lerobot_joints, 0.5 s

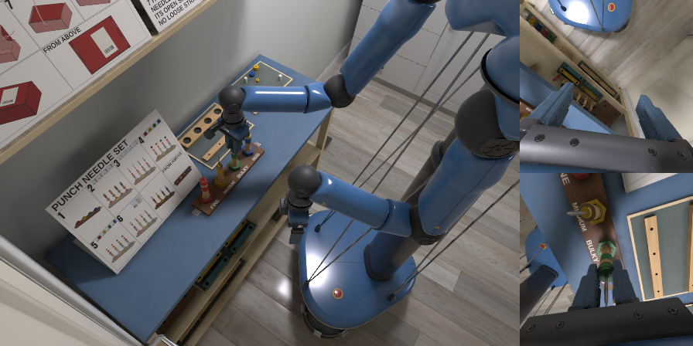R joints -9 17 82 0 -99 140, 534 -140 132, 0 0 -100, 76 -65 0, 22. L joints -11 -10 123 0 -113 11, 354 161 182, 0 0 -100, 0 100 0, 94. Torso joints 836. Base. Camera 472 628 1143, -2 -55 -84, -100 -1 3
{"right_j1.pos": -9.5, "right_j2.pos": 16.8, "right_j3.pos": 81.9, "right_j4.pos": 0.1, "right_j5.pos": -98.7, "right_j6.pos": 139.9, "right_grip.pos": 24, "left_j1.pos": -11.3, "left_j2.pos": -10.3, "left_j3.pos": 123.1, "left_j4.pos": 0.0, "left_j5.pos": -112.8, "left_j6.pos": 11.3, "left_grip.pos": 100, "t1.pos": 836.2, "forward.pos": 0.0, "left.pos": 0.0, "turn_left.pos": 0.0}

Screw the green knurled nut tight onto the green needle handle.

{"right_j1.pos": -9.5, "right_j2.pos": 16.7, "right_j3.pos": 82.0, "right_j4.pos": 0.1, "right_j5.pos": -98.7, "right_j6.pos": 167.8, "right_grip.pos": 13, "left_j1.pos": -11.3, "left_j2.pos": -10.3, "left_j3.pos": 123.2, "left_j4.pos": 0.0, "left_j5.pos": -112.9, "left_j6.pos": 11.3, "left_grip.pos": 100, "t1.pos": 836.2, "forward.pos": -0.1, "left.pos": -0.1, "turn_left.pos": 0.0}
